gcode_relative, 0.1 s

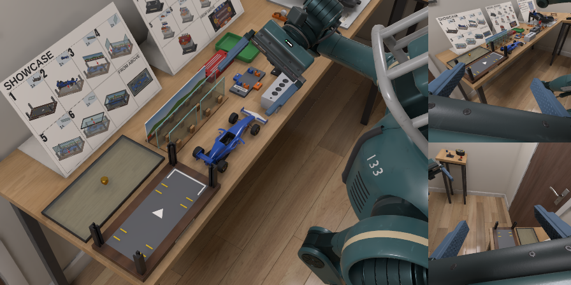R 375 -2 459, 44 82 -37, 86 -27 43, 110. L 267 365 281, 47 -84 -26, -87 -40 -30, 110. Base. Camera 191 670 1109, 23 -61 -76, -94 -34 -1

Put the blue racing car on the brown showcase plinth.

M100 (base) 10.9 13.4 1.3
